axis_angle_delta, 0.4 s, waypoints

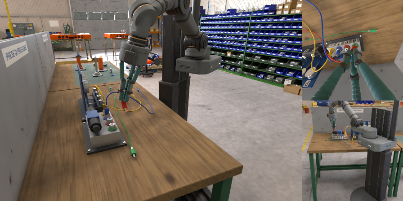R 65 -664 183, -20 -17 -97, 98 -3 -19, 10. Base. Camera 553 -1135 432, -57 74 -36, 80 61 -1

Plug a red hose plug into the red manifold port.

position: -4.5 -1.2 -0.9; rotation: 0.24 0.87 0.44 18.0; gripper: 0.0
base: 0.0 0.0 0.0
